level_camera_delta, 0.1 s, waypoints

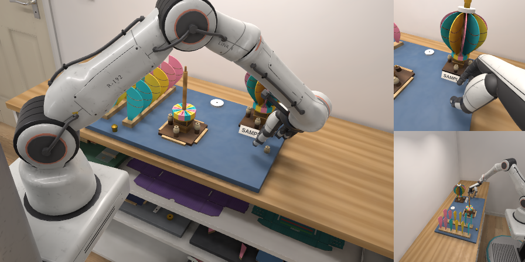R 243 681 915, -42 89 20, 44 0 90, 22, tips 21 36 176, 22 97 178, 9 61 105, -14 57 94, -31 56 84. Base. Camera 1613, 3 59 81, 100 -5 0

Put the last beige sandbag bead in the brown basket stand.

R531510490499501498501t500499500i500500500m500500499r500500500l500500499 B500501500
